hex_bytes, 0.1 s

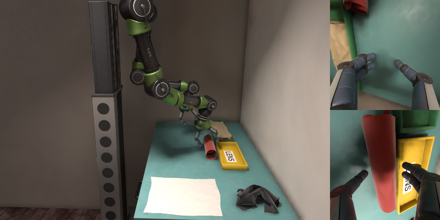R 250 642 1499, 35 94 -2, 93 -35 -5, 76, tips 0 -47 146, 12 46 147, -12 46 147. L 159 597 1714, 24 97 -1, -97 24 5, 39, tips 0 29 145, 12 -27 147, -12 -28 147. Base. Camera 1491, 0 28 96, 100 1 0

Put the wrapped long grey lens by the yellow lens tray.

7FE7F582080080080063F800800800800800800800800800800800800800800800B18800800800800800800800800800800800800
